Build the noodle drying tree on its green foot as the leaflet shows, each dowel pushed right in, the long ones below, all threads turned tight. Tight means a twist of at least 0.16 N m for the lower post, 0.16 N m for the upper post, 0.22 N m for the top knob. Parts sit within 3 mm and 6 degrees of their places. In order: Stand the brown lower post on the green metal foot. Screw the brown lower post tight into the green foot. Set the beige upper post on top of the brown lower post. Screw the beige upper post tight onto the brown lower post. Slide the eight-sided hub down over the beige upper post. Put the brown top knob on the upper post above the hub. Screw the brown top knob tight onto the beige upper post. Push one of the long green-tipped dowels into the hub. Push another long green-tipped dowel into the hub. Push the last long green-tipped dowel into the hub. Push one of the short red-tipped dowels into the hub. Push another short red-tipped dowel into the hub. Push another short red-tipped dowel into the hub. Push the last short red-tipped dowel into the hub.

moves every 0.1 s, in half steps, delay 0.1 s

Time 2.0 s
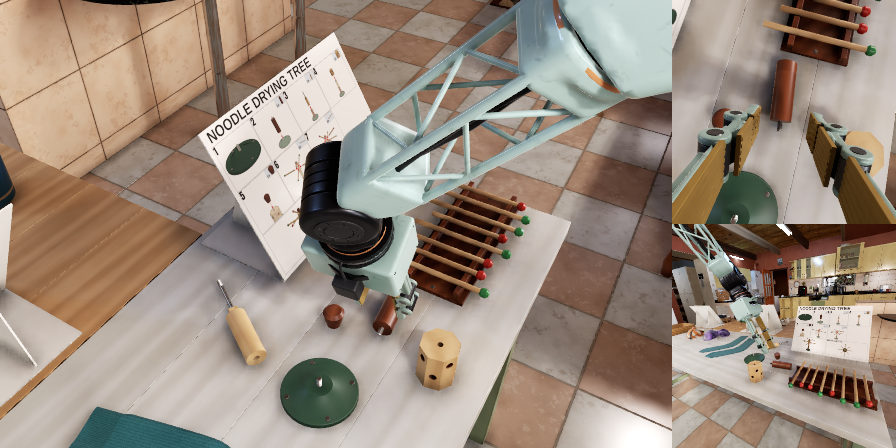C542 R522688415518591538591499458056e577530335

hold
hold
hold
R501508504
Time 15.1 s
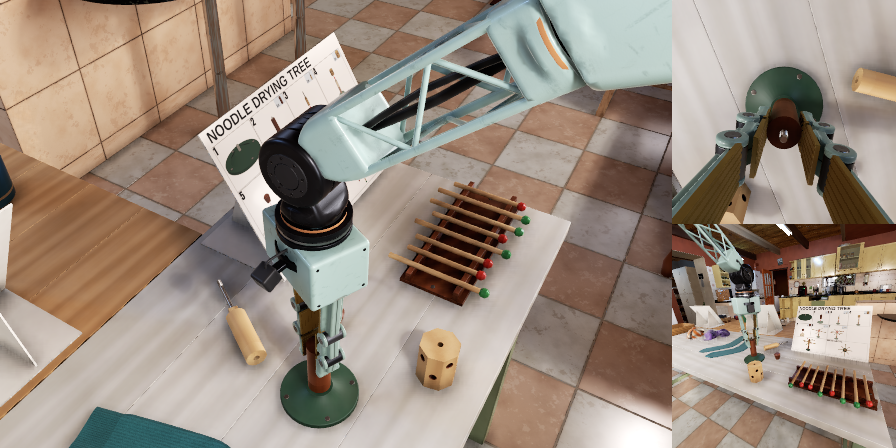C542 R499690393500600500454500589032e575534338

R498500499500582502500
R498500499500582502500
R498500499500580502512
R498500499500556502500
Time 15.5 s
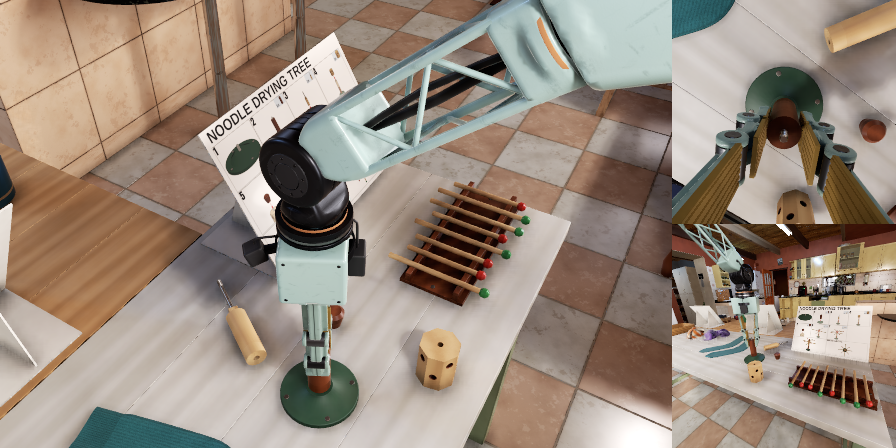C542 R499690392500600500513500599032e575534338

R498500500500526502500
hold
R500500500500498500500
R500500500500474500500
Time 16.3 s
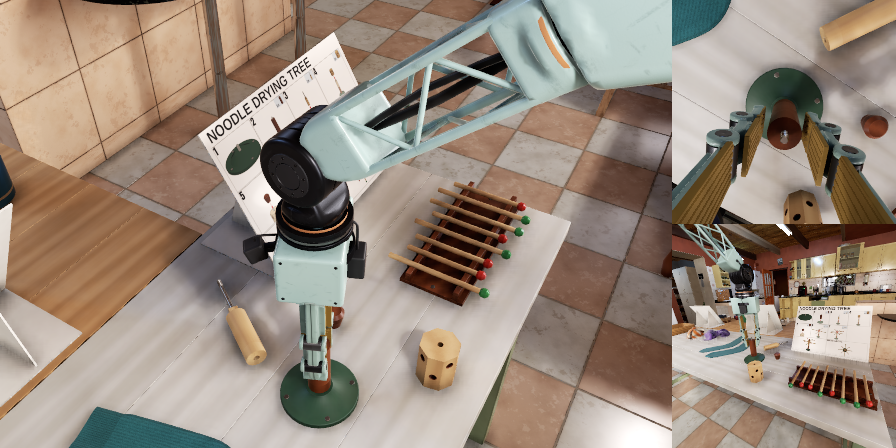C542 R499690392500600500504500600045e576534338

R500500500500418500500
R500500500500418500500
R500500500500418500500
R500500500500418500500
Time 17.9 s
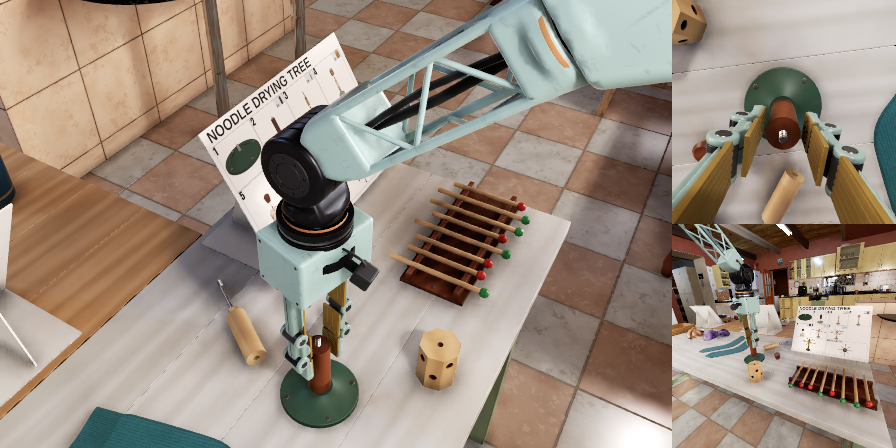C542 R499690392500600500439499421045e576534338

R500500500500418500500
R500500500500418500500
R500500500500418500500
R500500500500418500500
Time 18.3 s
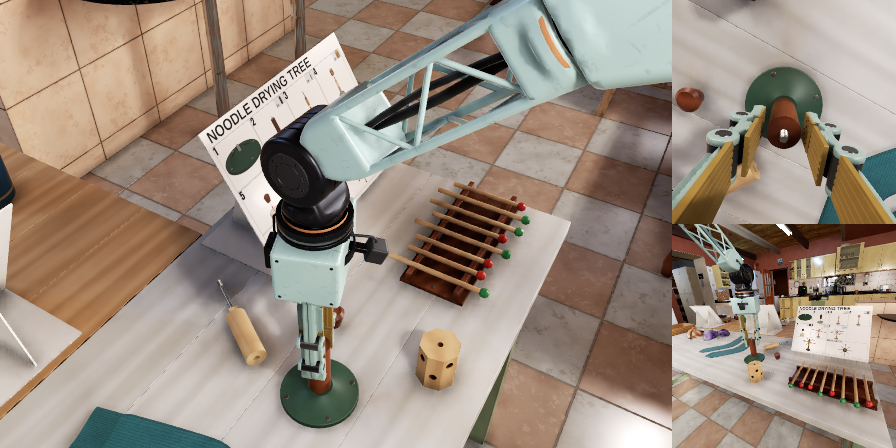C542 R499690392500600500488500401045e576534338

R500500500500418500500
R500502500500418500500
R500500500500418500500
R500500500500418500500
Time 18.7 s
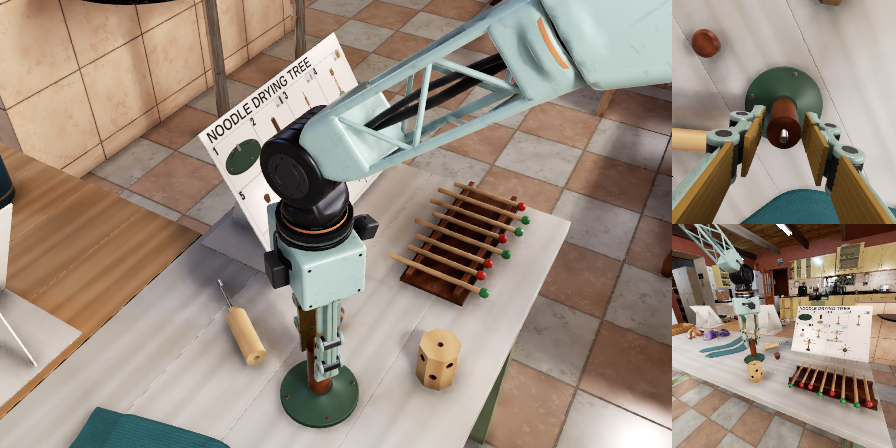C542 R499690392500600500547500412045e575534338

R500500500500418500500
R500500500500418500500
R500500500500418502500
R500500500500418502500
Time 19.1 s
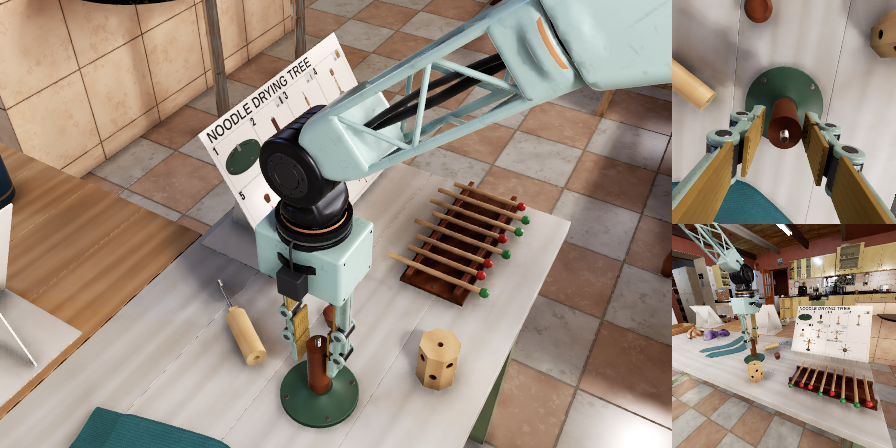C542 R499690392500600500589500455045e575534338

R500500500500426500474
R500500500500454500500
hold
hold
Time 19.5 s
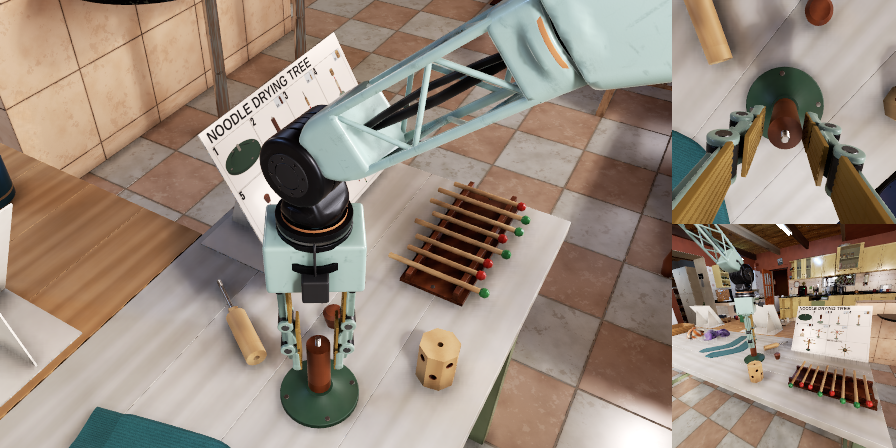C542 R498690392500600500600500504045e576534338

hold
hold
hold
hold
R498500500500534500500
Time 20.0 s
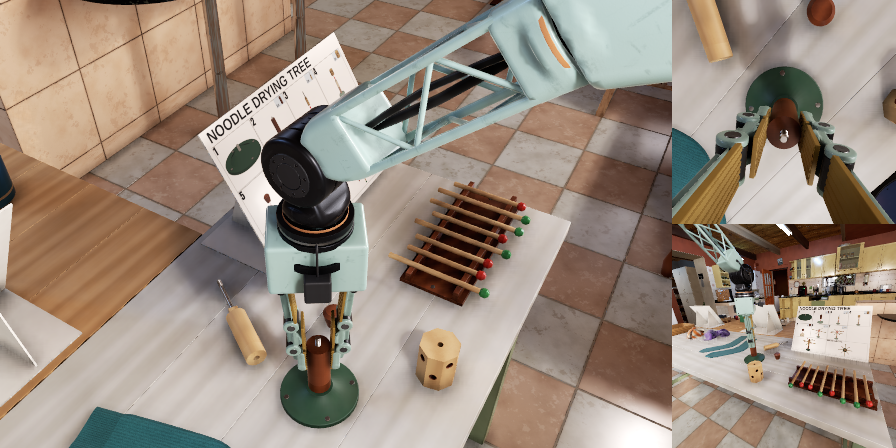C542 R499690392500600500600500504032e576534338

R498500500500568500500
R498500500500582500500
R500500500500584500500
R500500500500584500500
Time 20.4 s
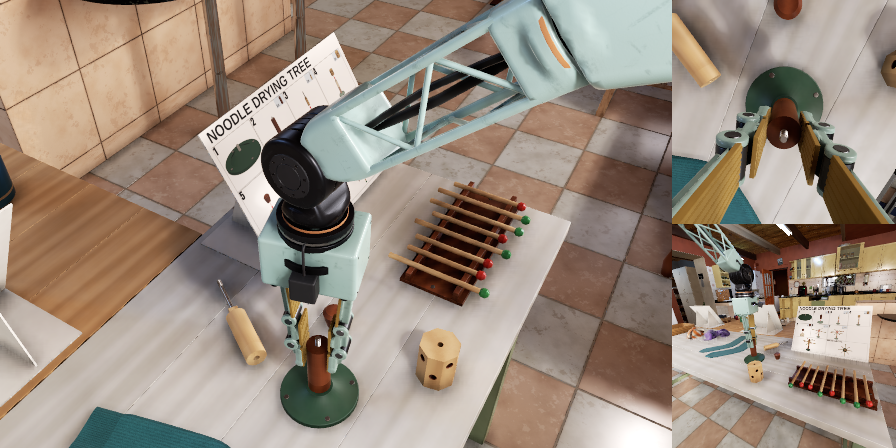C542 R499690392500600500594500466032e576534338

R500500500500584500500
R500500500500584500500
R500500500500584500500
R500500500498582500500
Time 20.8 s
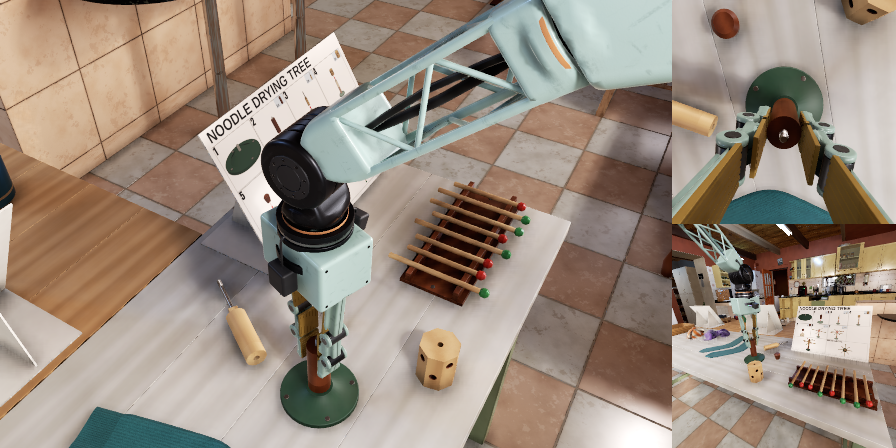C542 R499690392499600500557501418032e576534338

R500500500498582500500
R500500500498582500500
R500500500498582499500
R500500500498582500500
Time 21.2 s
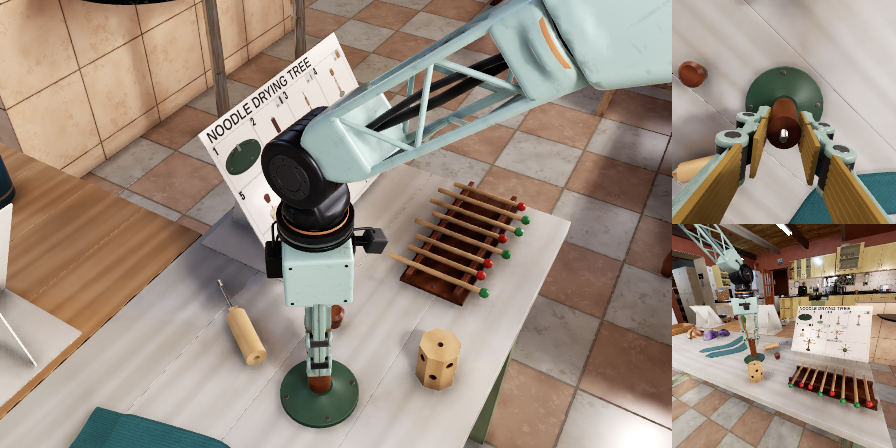C542 R499690392499600500499500400032e576534338

R500500500498584500500
R500500500498582500500
R500500498498582500500
R500500498498582500500
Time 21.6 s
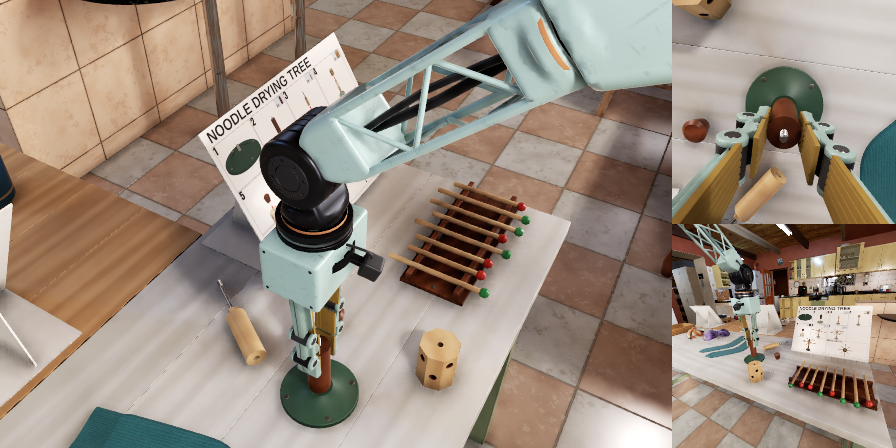C542 R499690393500600501436500423032e575534338

R500500498498582500500
R500500498498582500500
R500500498499584502500
R500500498499584502500
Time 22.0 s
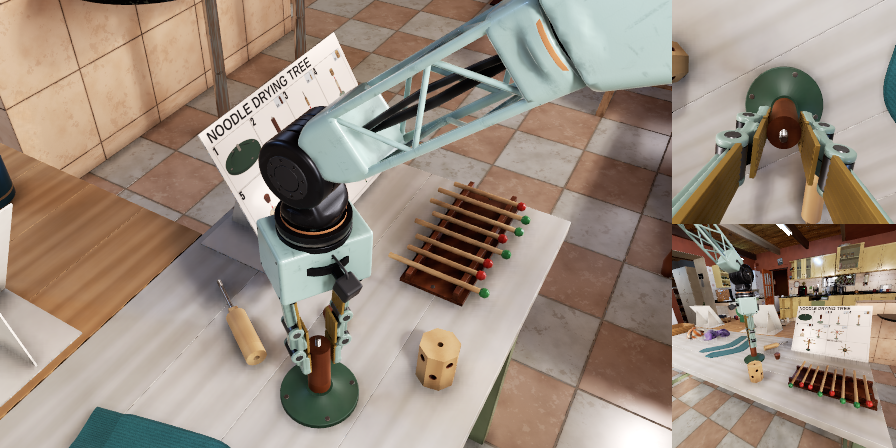C542 R499690393500600500406500467032e575534338

R500500498499582502500
R500500498499582502500
R500500498499582502500
R500500498499584502500
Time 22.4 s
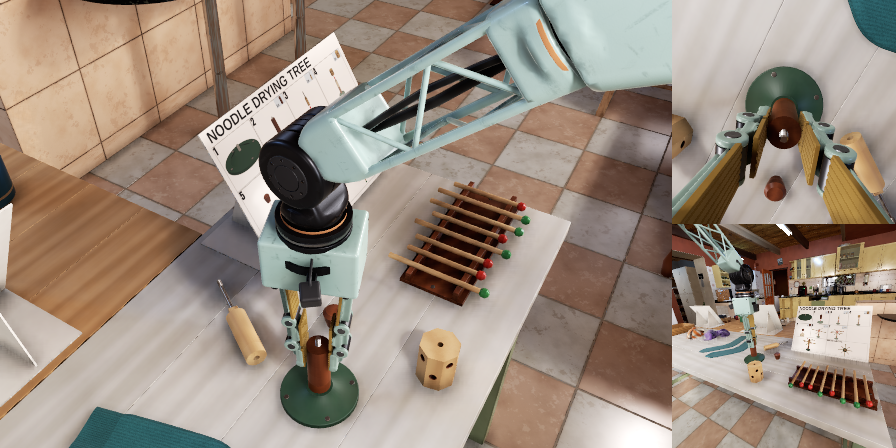C542 R499690393500600500404500527032e575534338

R498500499499582502500
R498500499500582502500
R498500499500582502500
R498500499500584502500
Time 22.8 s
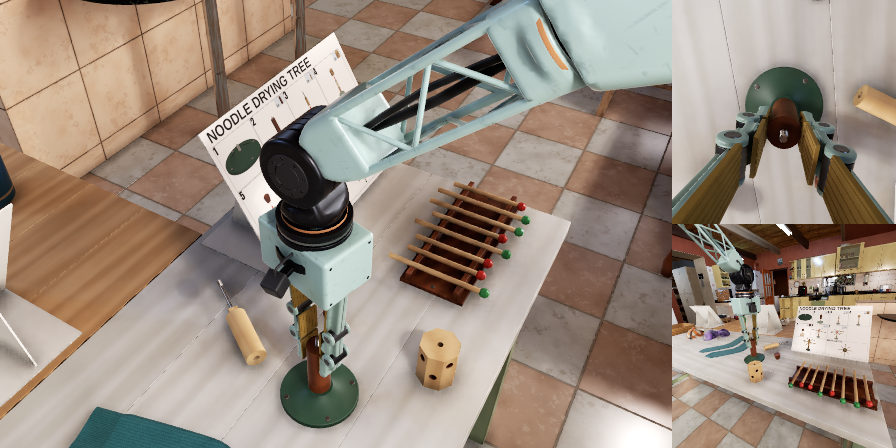C542 R499690393500600500437500577032e575534338

R498500499500582502500
R498500499500582502500
R498500499500584502500
R498500499500582502500
